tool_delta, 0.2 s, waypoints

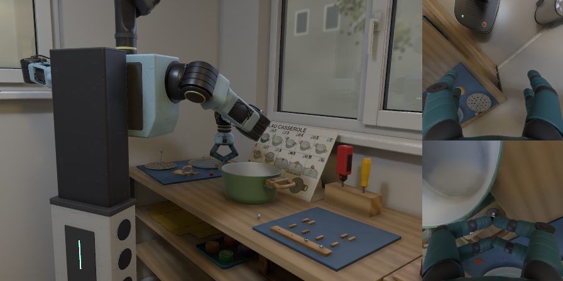R 58 332 1436, 0 100 0, -100 0 1, 1, tips 19 -9 109, 19 8 109, -19 7 108, -19 -7 108. L -389 158 1449, 0 100 -1, -99 0 13, 112, tips 19 66 131, 19 -66 131, -19 -66 131, -19 66 131. Base. Camera 446, 0 16 99, 100 -1 0

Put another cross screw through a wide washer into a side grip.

R500500500500500500499t500502498i500498499m500500500r500500500 L500500500500500501500 B500499500
